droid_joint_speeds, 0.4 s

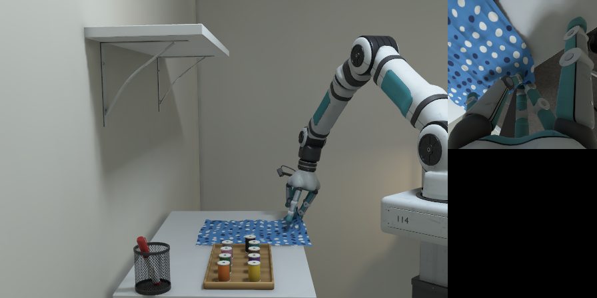R joints 112 48 84 14 44 106, -137 -605 986, 12 -13 -98, -67 72 -18, 0, tips 0 -9 150, 101 -33 139, 5 4 150, -6 5 151, -100 -32 140. Torso joints 801. Camera 1167 538 1410, -65 -75 -12, -75 66 -2

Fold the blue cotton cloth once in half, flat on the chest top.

[-0.11, -0.17, -0.14, -0.08, 0.29, 0.21, 0.95, 0.000, 0.000, 0.000, 0.000, 0.000, 0.000, 0.000, 0.000, 0.000, 0.000, 0.000, 0.000, 0.001, -0.001, -0.001, 0.000]
